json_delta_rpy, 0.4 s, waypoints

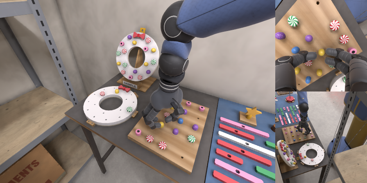R 704 -79 841, 1 1 -100, -65 76 0, 22, tips 0 -23 158, 15 22 160, -15 22 160. Base. Camera 366 -138 1263, 70 34 -62, 43 -90 -1

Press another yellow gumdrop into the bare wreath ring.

{"arm": {"position": {"x": -0.5, "y": 0.4, "z": -15.3}, "rotation": {"roll": 0.3, "pitch": 0.1, "yaw": 0.0}, "grip": 0.14, "thumb": {"thumb_x": 0.0, "thumb_y": 0.1, "thumb_z": -0.3}, "index": {"index_x": 0.0, "index_y": -0.4, "index_z": -0.7}, "middle": {"middle_x": 0.0, "middle_y": 0.6, "middle_z": -0.6}}, "base": {"forward": 0.3, "left": 0.6, "turn_left": 0.0}}
